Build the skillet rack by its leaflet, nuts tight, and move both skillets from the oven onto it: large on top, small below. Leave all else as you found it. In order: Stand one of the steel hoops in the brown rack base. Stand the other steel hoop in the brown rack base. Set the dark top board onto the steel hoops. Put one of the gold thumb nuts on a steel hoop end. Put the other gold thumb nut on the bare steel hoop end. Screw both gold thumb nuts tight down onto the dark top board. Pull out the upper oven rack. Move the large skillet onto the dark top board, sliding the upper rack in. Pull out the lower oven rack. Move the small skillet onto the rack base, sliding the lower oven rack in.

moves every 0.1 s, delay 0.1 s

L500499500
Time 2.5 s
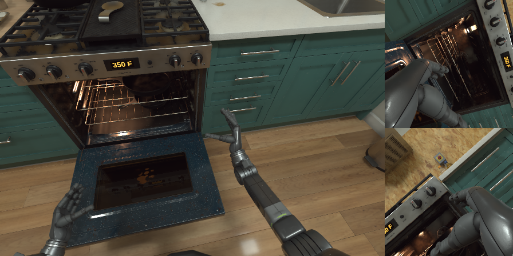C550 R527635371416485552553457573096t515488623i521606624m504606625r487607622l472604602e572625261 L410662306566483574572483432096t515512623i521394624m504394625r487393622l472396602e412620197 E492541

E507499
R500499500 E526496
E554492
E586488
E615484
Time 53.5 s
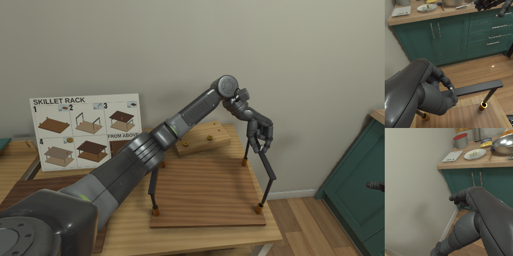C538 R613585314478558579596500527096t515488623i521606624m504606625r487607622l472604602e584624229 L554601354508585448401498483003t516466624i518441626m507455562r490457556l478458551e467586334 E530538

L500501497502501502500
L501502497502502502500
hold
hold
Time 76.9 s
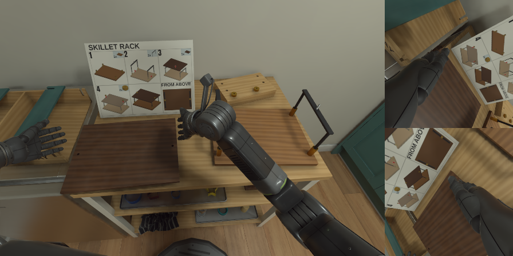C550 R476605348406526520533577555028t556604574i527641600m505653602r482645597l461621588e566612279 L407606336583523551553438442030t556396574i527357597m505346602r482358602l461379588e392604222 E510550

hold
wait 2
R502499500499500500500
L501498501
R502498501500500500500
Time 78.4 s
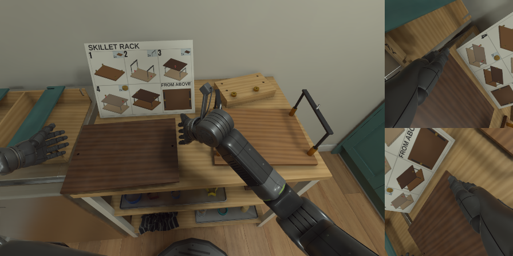C550 R477616348406526520533577554028t556604574i527641600m505653602r483645597l461621588e566615275 L408618336579535551561446442030t556396574i527357597m505346602r482358602l460379588e394606221 E510550

R501522500 L501525501
R500520500e501503494 L502522501
R496513500 L506514500
R491504499 L510504501
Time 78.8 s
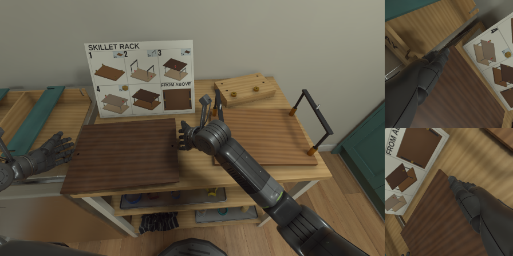C550 R476624348406526520533577555028t556604574i527641600m505653602r483645597l461621588e566617272 L409627336579535550561446442030t556396574i527357597m505347602r483358602l461379588e397609220 E510550

R488500499 L513499502
R488499499 L514498502r500497496l500498498
R486498498l499501498 L517498502r500498497l500499498
R484498497i499501498 L519499502r500499498
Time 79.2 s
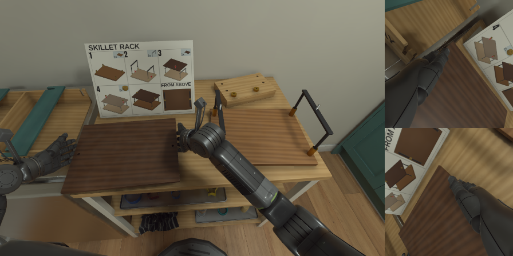C550 R473625348406528521535576554029t556604574i528643598m505653602r482645597l461624585e563617273 L412627337578536551562447443030t556396574i527357597m505346601r482354597l460376585e399610220 E510550

R486498497i499501498l499497503 L517499502r500503503l499500500
Ri498500499l498496504 L515498502r500503503l499501501
Ri498500499m499499501r500499501l497496504 Lr501504503l499502502
Ri498500500l497495504 Lr501504504l500502502
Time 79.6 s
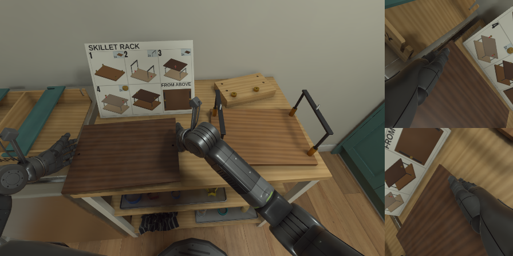C550 R472625348407531521538575555031t556604574i527645595m504654601r482646596l461626582e562617273 L413627337577538551564448443031t556396574i527357597m504344599r482352594l459374581e399610220 E510550

Ri498500499r500499502l497495504 Lm500503503r501505504l500503503
R489492497i498499499m500499502r500499502l497494505 L512493502l500503503
R489483497i498499499r500498502l497494504 L512484502m500504504r501504502l500504503
R489473497i499500498r501499501 L511475502m500504505r501502500l500504503
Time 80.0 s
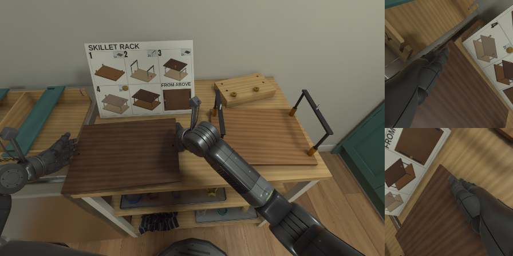C550 R472623348407531521538575554032t556604574i526646594m503655600r481647595l459626582e562616274 L414625337577538551563448443031t556396574i527357597m504344598r481354595l459373579e398610221 E510550

R490466497i499500498l498496502e493493510 L511469501m501504505r502502502l501504503
R491464497i500498501m501496504r502496504l499496503e497490514 L510467500m501507509r502504504l501506506
R492464498m502495506e501485519 L509466501m502509511r503504506
R493471498i500497503r502495506l500496505e502487516 L509472501m502510512r503505507l501506508
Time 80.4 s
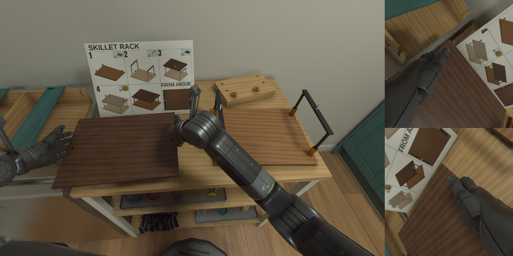C550 R471610348407530522537576554033t556604574i526646592m504656598r482647595l458624581e562612279 L414612337577537552563447444032t556396574i527357597m503342596r481353593l459375580e395607223 E510550

R493481497m502495507r501496505l500496506e500492509 Lm502509510r503505507
Ri500497504m502494507r501494507 Lm502509511r503505507l501505507
Rm501493508r501496506l501495507 Lm502510511r502505507l501506507
Ri499497504m501492509r501495506 L510497500l501506508
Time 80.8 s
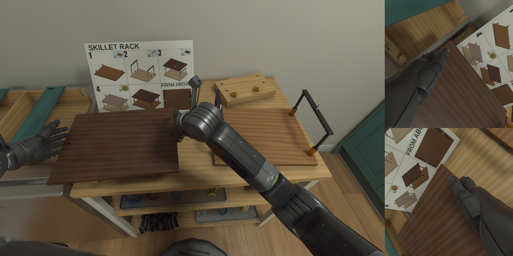C550 R471608348407530522537575554031t556604574i527645593m504655600r483648594l459624582e563610282 L414610337577537552564447444031t556396574i527357597m504344598r482353594l460375582e393607223 E510550

R491493497i499497504r501494507l501495507 L510494500m502511512r502507508
R491482497i499497504m501493507r500495506l501495507 L511483501m502512512r502505506l501506508
R490468497i499497504m501493507r500494507l502494508e492490511 L511470501m502512513r502506507l501507508
R490455496i498498504m501493507r500494507l502494507e498478522 L511458501m501512513l501506507
